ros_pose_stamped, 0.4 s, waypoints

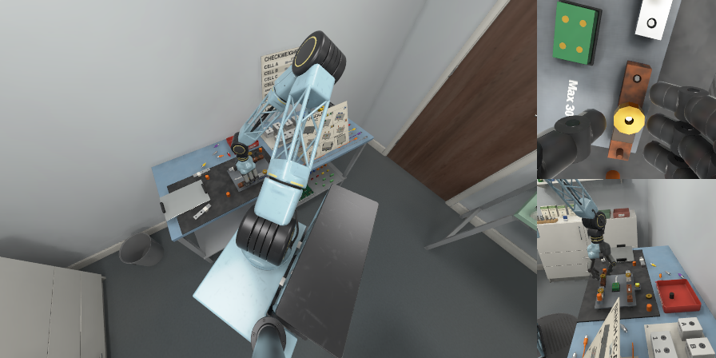R 398 -335 92, 0 0 -100, -94 34 0, 36, tips 0 -30 176, 30 28 178, 0 29 178, -30 28 178. Base. Camera -24 140 968, 28 -50 -82, -87 -49 0
pose: {position: {x: 0.3985, y: -0.3354, z: 0.0920}, orientation: {x: 0.575, y: -0.818, z: 0.000, w: 0.001}}
gripper: {position: 0.0359}
thumb: {thumb_x: 0.0000, thumb_y: -0.0304, thumb_z: 0.1757}
index: {index_x: 0.0303, index_y: 0.0278, index_z: 0.1779}
middle: {middle_x: 0.0000, middle_y: 0.0288, middle_z: 0.1781}
ring: {ring_x: -0.0303, ring_y: 0.0279, ring_z: 0.1781}
base: {forward: 0.0000, left: 0.0000, turn_left: 0.000}

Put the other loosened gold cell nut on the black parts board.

pose: {position: {x: 0.3976, y: -0.3362, z: 0.0970}, orientation: {x: 0.287, y: -0.958, z: 0.000, w: 0.001}}
gripper: {position: 0.0358}
thumb: {thumb_x: 0.0000, thumb_y: -0.0310, thumb_z: 0.1757}
index: {index_x: 0.0303, index_y: 0.0273, index_z: 0.1777}
middle: {middle_x: 0.0000, middle_y: 0.0289, middle_z: 0.1782}
ring: {ring_x: -0.0303, ring_y: 0.0278, ring_z: 0.1779}
base: {forward: 0.0001, left: 0.0000, turn_left: 0.000}
